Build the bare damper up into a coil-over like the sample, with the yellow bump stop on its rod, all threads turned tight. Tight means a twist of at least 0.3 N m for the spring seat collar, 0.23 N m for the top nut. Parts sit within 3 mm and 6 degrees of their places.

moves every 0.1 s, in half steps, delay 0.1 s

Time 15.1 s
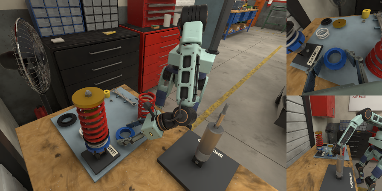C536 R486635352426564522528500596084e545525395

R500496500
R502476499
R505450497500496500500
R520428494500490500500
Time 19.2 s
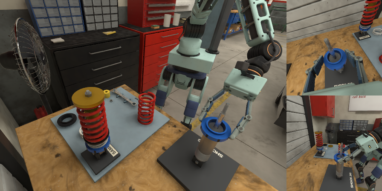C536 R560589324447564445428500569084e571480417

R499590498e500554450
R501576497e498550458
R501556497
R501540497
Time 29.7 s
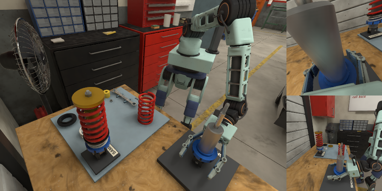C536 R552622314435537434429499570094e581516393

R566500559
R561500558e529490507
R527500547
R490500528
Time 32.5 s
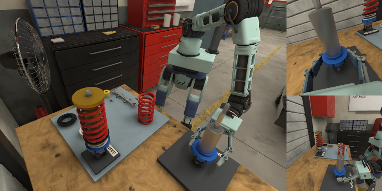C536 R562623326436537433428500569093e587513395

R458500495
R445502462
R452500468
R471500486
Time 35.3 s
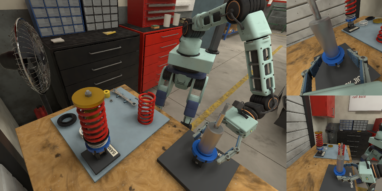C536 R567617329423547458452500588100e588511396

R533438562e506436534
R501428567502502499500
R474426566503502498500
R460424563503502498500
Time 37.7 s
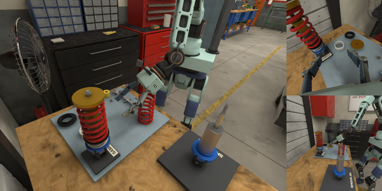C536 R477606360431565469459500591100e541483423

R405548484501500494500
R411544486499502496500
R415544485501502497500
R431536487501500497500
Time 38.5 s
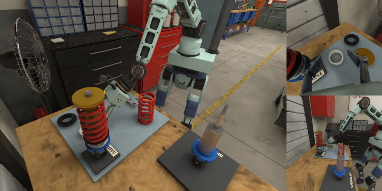C536 R450620356434569471460500592100e527499418

hold
hold
hold
R488516496500500500495
R478534493
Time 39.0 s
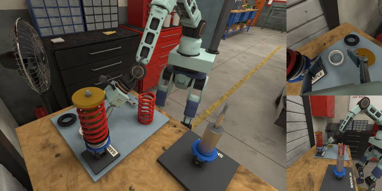C536 R449621356434569471460500592100e526500417

R476550492
R484554494
R493546497
R497534499
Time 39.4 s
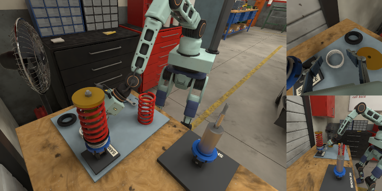C536 R446632355434569471460500592095e522510414

R500516500
hold
hold
R500500500
R499500498500500500460
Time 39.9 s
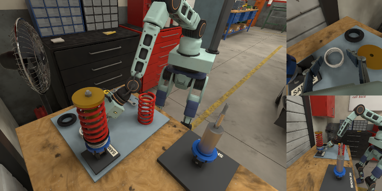C536 R446634355434569471460500592095e521511414

R500500500500500500460
R500500500500500500460
R500500500500500500460
R500500500500500500460
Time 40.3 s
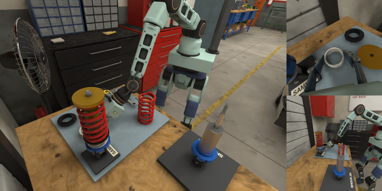C536 R446634355434569471460500592070e521511414

R500500500500500500490
R500496500500500500490
R503476501500500500490
R510450500
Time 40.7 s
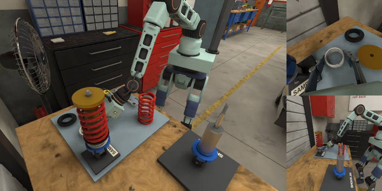C536 R446634355434569471460500592070e521510415

R531430503500496500500
R555426506500494500500
R575428507500492500500
R587436507502492499500
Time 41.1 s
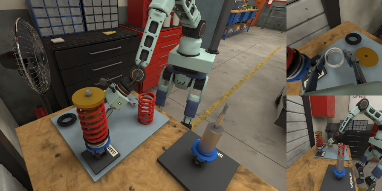C536 R454619356435569469457500590070e529495420

R589440500502492499500
R589440493500490500500
R588440487500490500500
R589438481500490500500
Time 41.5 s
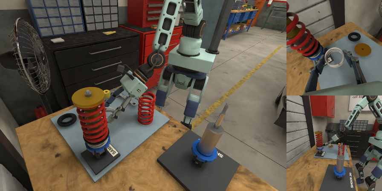C536 R471607356437569465451500587070e538485424

R587438475500490500500
R586438471502490499500
R585438469502490499500
R582440468500490500500
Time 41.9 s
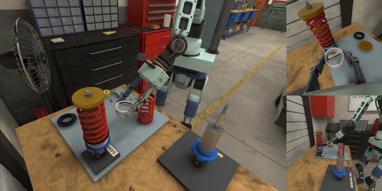C536 R490593351440569460445500583070e550474429

R584438467500490500500
R582438468500490500500
R581438467500490500500
R581440467500490500500
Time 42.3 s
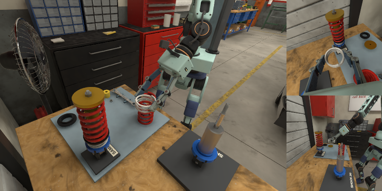C536 R508580344443569456439500579070e560468436

R581438467500490500500
R583438466500490500500
R581438467500490500500
R581440467500490500500
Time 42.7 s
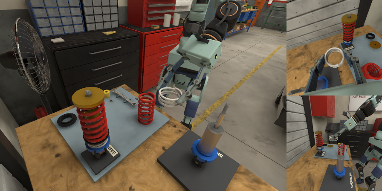C536 R526566336446569452433500574070e565465441

R586446466499492498500
R589456467499492498500
R592476469
R587494472500498500500
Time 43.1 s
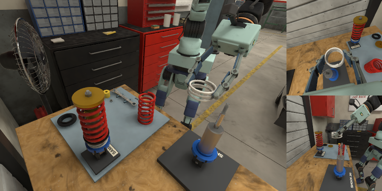C536 R544554329450569448428500570070e569464442

R570502479e510514472
R544504487
R518502495
R506500498
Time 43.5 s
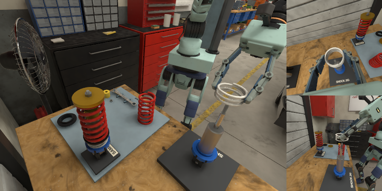C536 R560554324450569448428500569070e572467437

hold
hold
hold
hold
R500524500
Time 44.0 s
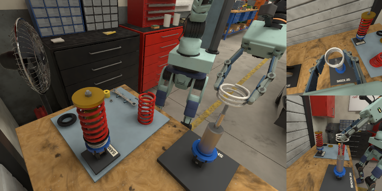C536 R560554324450569448428500569070e572467437

R500552500
R501576497
R501590497
R499600498
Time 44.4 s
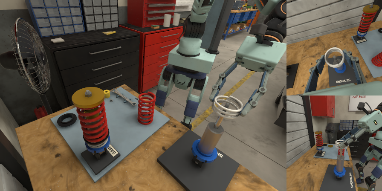C536 R560567324450569448428500569070e572469432

R499600498
R500598500
R500598500
R502596499498498501500
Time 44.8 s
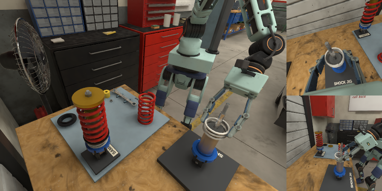C536 R560589324450569448428500569070e574477421

R500588500
R501568502500500500500e500538464
R500544500
R500520500
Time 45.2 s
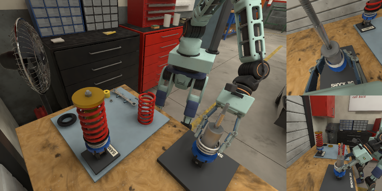C536 R560607324450569448428500569070e575488410

hold
hold
hold
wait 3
R502506503
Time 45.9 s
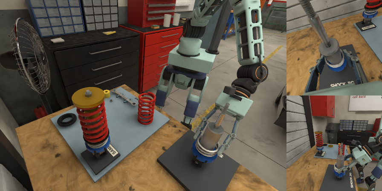C536 R560608324450569448428500569070e575488409

R502514506
R501520504
R501518502
hold
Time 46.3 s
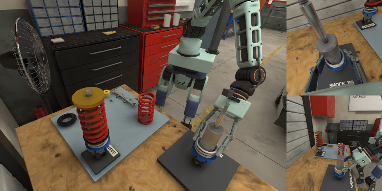C536 R560611325450569448428500569070e576490408

R500502500
hold
hold
R500502500500500500516
hold
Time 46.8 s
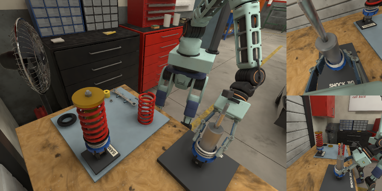C536 R561612325450569448428500569071e576491408

hold
hold
R508496509
R524488525
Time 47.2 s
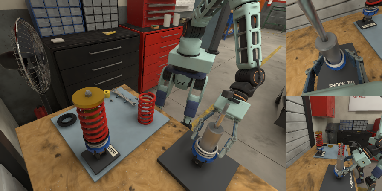C536 R561612325450569448428500569086e576491407

R537476545
R544464562500502500500
R518460570500506500500
R473458564500512500500
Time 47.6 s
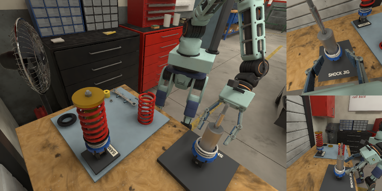C536 R568605338449569448429500570086e580482416

R431460551502514499500
R410464542502516499500
R404466536500516500500
R403468534501516502500
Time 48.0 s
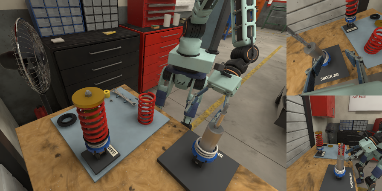C536 R553597346445569453436501577086e576475423

R404468533501516502500
R403468532500518500500
R404470533500518500500
R403472532501516502500
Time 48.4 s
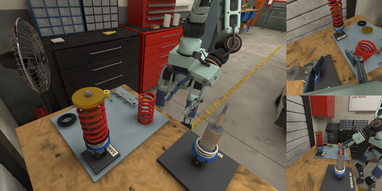C536 R533590353440569460445501584086e570470431

R400476531501516502500
R401484528498516501500
R399490525498516501500
R399498522500516500500
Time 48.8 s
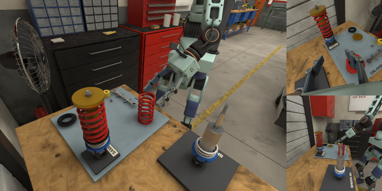C536 R511586360435569468456501590086e564468436

R398506523501516502500
R398512521501516502500
R399518518500516500500
R399526515498516501500
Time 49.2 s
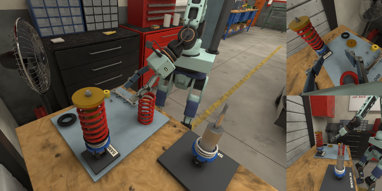C536 R485588365431569477469500595086e555471433

R398534513499516503500
R403540510498516501500
R404542507498514501500e444546468
R406544508500514500500
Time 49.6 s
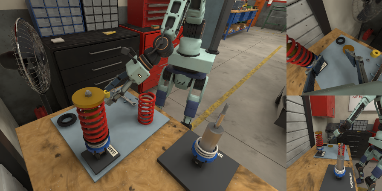C536 R466595367429568485479500598086e548478426

R408546507500514500500
R405548506498514501500
R407546505498514501500
R405546506501514502500
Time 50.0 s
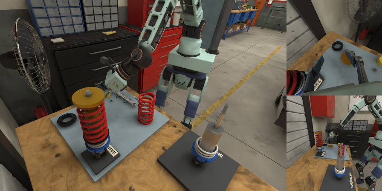C536 R445606369427568493490500600086e535490420

R407546505501512502500
R412544506498512501500
R428534505498510501500
R451524502498506501500
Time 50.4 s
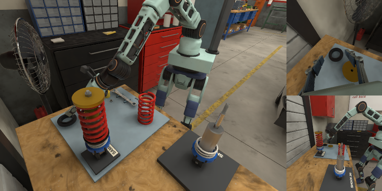C536 R424616371427568501501499600086e521508416

R473514499498504501500
hold
hold
hold
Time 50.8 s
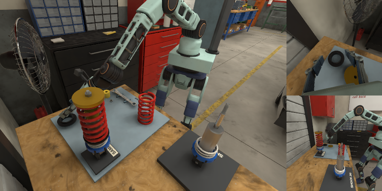C536 R420618371427568502503500600086e518512416

hold
hold
R490516500500500500496
R480534499
R476550500
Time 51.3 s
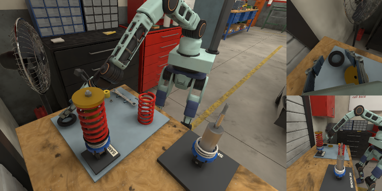C536 R420619371426568502503500600083e518513416

R477554498
R486544497
R494532499
R500514500
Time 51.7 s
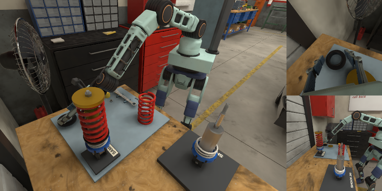C536 R415630371427568502503500600082e514523414

hold
hold
R500500500500500500460
R500500500500500500460
